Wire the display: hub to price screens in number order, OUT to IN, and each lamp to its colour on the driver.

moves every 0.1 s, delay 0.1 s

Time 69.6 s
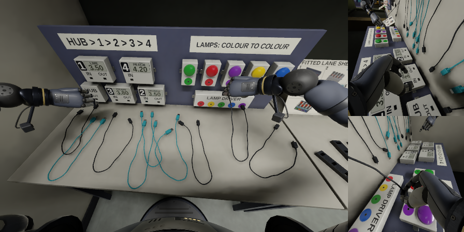C548 R561579354503567574400500504003t515535624i517561625m507544563r490542556l478541551e634558259 L403590348505567574400500507017t515476624i515430625m506457574r490460566l479460559e361556240 E500548

R505496514
R501500507
hold
hold
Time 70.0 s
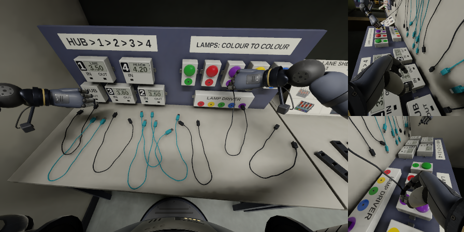C548 R565577359504567574400500506003t515535624i517561625m507545562r490543556l478542551e633556261 L403590348505567574400500507017t515476624i515430625m506457574r490460566l479460559e361556239 E500548

hold
R502499502500501500500
R504498504
R503498505
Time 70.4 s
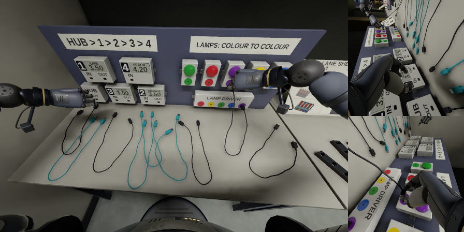C548 R565577359505567574400500507003t515535624i517561625m507545562r490543556l478542551e633556261 L403590348505567574400500507017t515476624i515430625m506457574r490460566l479460559e361556240 E500548

R500500506
R500500506t503515495
R501500505
R501500505
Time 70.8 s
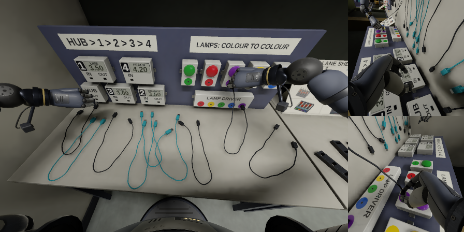C548 R566576362505567574400500507003t516535624i517561625m507545562r490543556l478542551e632557263 L403590348505567574400500507017t515476624i515430625m506457574r490460566l479460559e361556240 E500548

R502500505
hold
R502501504 L500501501
hold
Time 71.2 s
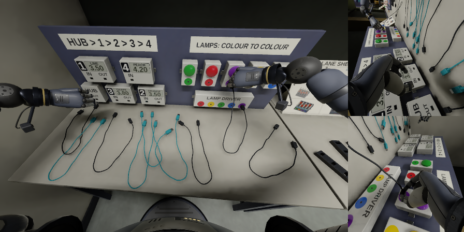C548 R566576363505567574400500507003t517535624i517561625m507545562r490543556l478542551e632557264 L403590348505567574400500507017t515476624i515430625m506457574r490460566l479460559e361556240 E500548

hold
R503501505t501518493i502482493m500500501
R503501507t502529486i504471486r500500501l500500501
R504502508t502533483i505468483
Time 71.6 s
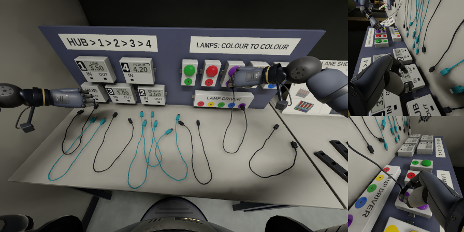C548 R566576363504567574400500506002t518536624i517561625m507545563r490543556l478542551e632557265 L403590348505567574400500507017t515476624i515430625m506457574r490460566l479460559e361556240 E500548

R504502508i505467483
R504502508r500500499l501500500
hold
hold
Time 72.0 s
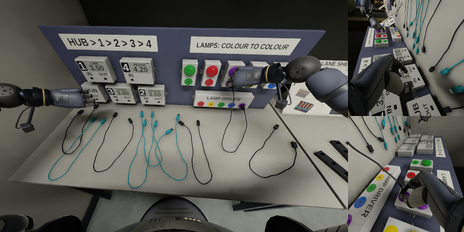C548 R566576364504567574400500506001t518537623i517561625m507545563r490543556l478542551e632557265 L403590348505567575400500507017t515476624i515430625m506457574r490460566l479460559e361556240 E500548

R506502508
R506502510
R507503511
R507503513
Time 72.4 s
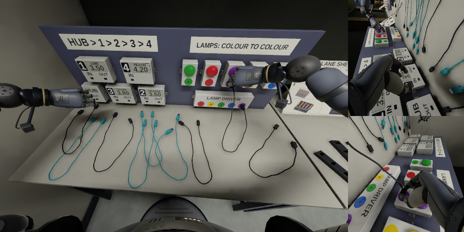C548 R567576365504567574400499506001t518537623i517561625m507545563r490543556l478542551e632557266 L403590348505566575400500507017t515476624i515430625m506457574r490460566l479460559e361556241 E500548

R508504514
R508504515
hold
R508505515
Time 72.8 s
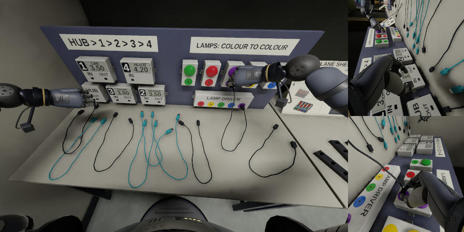C548 R567576366503567574400499505001t518538623i517562625m507545563r490543556l478542551e632557267 L403590348505566575400500507017t515476624i515430625m506457574r490460566l479460559e361556241 E500548

hold
hold
R508506517
R509507519
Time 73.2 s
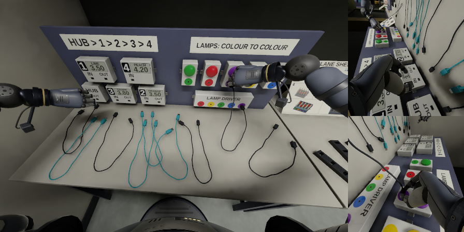C548 R567576366503568574400499505001t519538623i517562625m507545563r490543556l478542551e632558268 L403590348505566575400500507017t515476624i515430625m506457574r490460566l479460559e361556241 E500548

R510507521
R511504520
hold
R511505520
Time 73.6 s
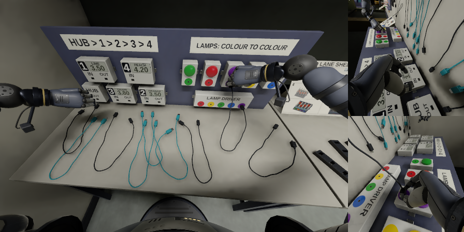C548 R567576368503568573400499504001t520538623i517563625m507545563r490543556l478542551e631558269 L404590349505566575400500507017t515476624i515430625m506457574r490460566l479460559e361556242 E500548

hold
hold
R508505512
R505504505
R502502500
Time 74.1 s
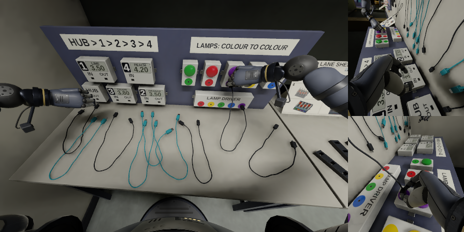C548 R567576366503567574400500505001t519538623i517563625m507545563r490543556l478542551e631558268 L404590348505566575400500507017t515476624i515430625m506457574r490460566l479460559e361556241 E500548

R500501495
R500500495 L501500501
R500500496
hold
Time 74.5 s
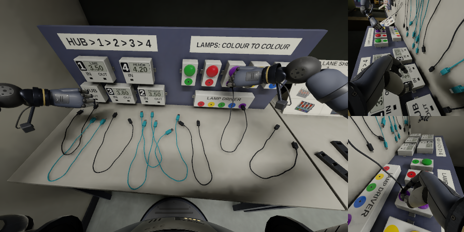C548 R567576363505567574400500506001t516538623i516562625m507545563r490543556l478542551e632557264 L403590348505567574400500507017t515476624i515430625m506457574r490460566l479460559e361556239 E500548

hold
R500499499500500500500t505531484m500500499
hold
hold
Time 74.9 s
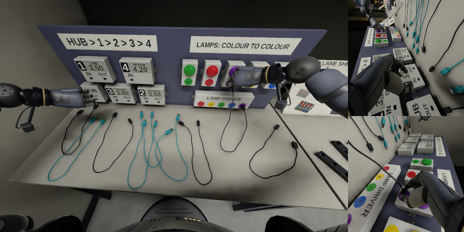C548 R566576364504567574400499507001t516538623i516562625m507545563r490543556l478542551e632557264 L403590348505567574400500507017t515476624i515430625m506457574r490460566l479460559e361556240 E500548

hold
Rt503520492i503478492
Rt500504499i500496499
Rt500499500i500501500
Rt501498500i501502500
Rt501497500i501503500
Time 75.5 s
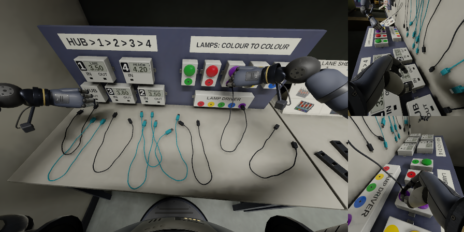C548 R567576364505567574400499507004t516536624i515565625m507545562r490543556l478542551e632557264 L403590348505567574400500507017t515476624i515430625m506457574r490460566l479460559e361556240 E500548

hold
hold
Rt499496500i499500500m500499504r500499502l500499502
R500498498t499491501i499503500m500498507r500499504l501498503
R500491492m500499508r500497505l500498506
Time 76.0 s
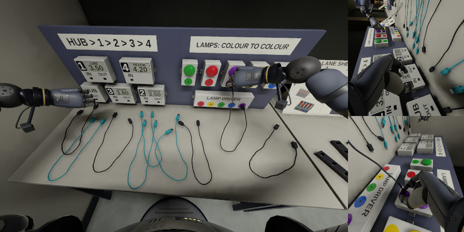C548 R567576364505567574400500507008t517533624i516567625m507545563r490542556l478541552e632557264 L403590348505567574400500507017t515476624i515430625m506457574r490460566l479460559e361556240 E500548

R504485485500502500500m500500506r500499506
R513481478500505500500t499497500m500500502r500500504l500500503
R525485476500508500500m500500502r500501503l501500502
R535498478500511500500m499500502r500500502
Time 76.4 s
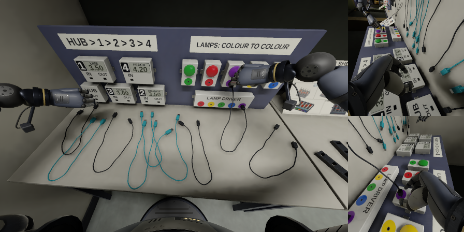C548 R569571358507567574401500510017t516525624i515570625m507544571r490540563l478539557e634555259 L403590348505567574400500507017t515476624i515430625m506457574r490460566l479460559e361556240 E500548

R540512482500514500500r500500502
R539523485500514500500m500500502l500500501
R537530488500514500500r500500501
R535533490499515499500
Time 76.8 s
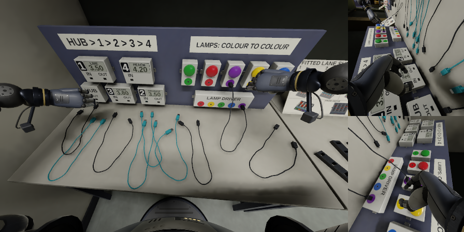C548 R586574350521566572404499529018t515524624i515570626m506543573r490541565l479539559e637553242 L403590348505567574400500507017t515476624i515430625m506457574r490460566l479460559e361556240 E500548

R534534490499515499500
R535534490500514500500
R536532490500514500500
R537530489500514500500
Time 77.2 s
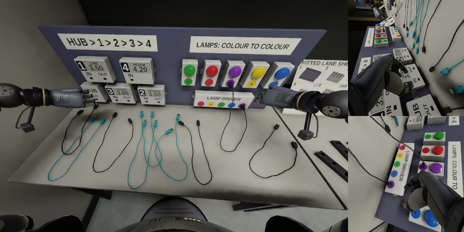C548 R602589345536567565413500549018t515524624i515570626m507543574r490541566l478539559e638551231 L403590348505567574400500507017t515476624i515430625m506457574r490460566l479460559e361556240 E500548

R537529488500514500500
R538528487500514499500e499499487
R538527488500513499500e499501490
R535527490500510500500e500502491
